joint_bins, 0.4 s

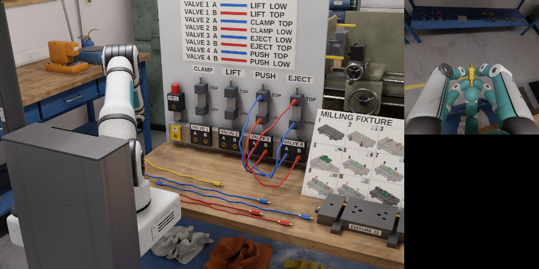R joints -33 54 81 84 28 23, 647 515 70, 25 70 -67, 53 -67 -51, 21, tips 0 -24 147, 24 -8 147, 6 8 145, 12 -17 93, -10 -3 145. Torso joints 716. Base. Camera -719 -664 799, 81 45 -38, 47 -88 -3

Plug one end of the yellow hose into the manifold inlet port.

118 122 134 142 84 167 9 128 128 128 128 128 128 128 128 128 128 128 128 128 128 128 128 128 128 128
